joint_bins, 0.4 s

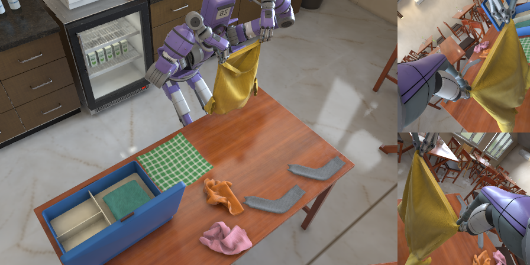R joints 159 49 -52 104 109 -103 33, 390 -145 452, 11 8 -99, 79 60 13, 0, tips 12 43 124, 21 49 125, 1 50 126, -12 47 121. L joints 161 44 -54 104 108 -101 36, 391 111 454, 11 -8 -99, -79 60 -13, 0, tips 15 -42 125, 23 -53 127, 5 -46 124, -12 -47 121. Torso joints 262. Base. Camera 1343 -1045 1486, -49 41 -77, 61 79 3

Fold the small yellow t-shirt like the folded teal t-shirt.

143 119 132 117 140 111 135 1 128 128 128 128 128 128 128 128 128 128 128 128 142 121 133 117 141 113 134 0 128 128 128 128 128 128 128 128 128 128 128 128 128 128 128 128
